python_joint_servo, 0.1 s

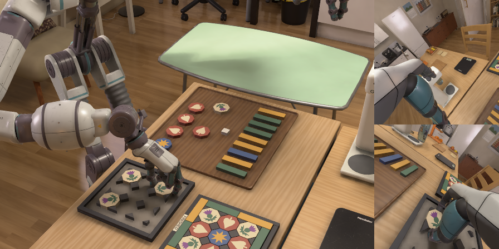R joints 55 53 -50 117 36 -62 34, 641 -188 32, -1 0 -100, 93 36 0, 36, tips 21 18 153, 21 95 155, 9 55 79. L joints 93 49 -31 106 58 -106 33, 740 325 499, 0 0 -100, -100 0 0, 119, tips 22 14 152, 30 -130 154, 6 -130 154. Torso joints 464. Camera 1594 -889 1135, -62 52 -59, 65 76 -1
right.servo_j([0.960, 0.919, -0.877, 2.045, 0.632, -1.077, 0.602])
right.gripper.move(0.036)
right.move_thumb(0.021, 0.018, 0.153)
right.move_index(0.021, 0.095, 0.155)
right.move_middle(0.009, 0.055, 0.079)
left.servo_j([1.627, 0.847, -0.540, 1.843, 1.012, -1.842, 0.583])
left.gripper.move(0.119)
left.move_thumb(0.022, 0.014, 0.152)
left.move_index(0.030, -0.130, 0.154)
left.move_middle(0.006, -0.130, 0.154)
torso.move(0.464)

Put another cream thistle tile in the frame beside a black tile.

right.gripper.move(0.042)
right.move_thumb(0.021, 0.014, 0.153)
right.move_index(0.021, 0.100, 0.155)
right.move_middle(0.009, 0.055, 0.081)
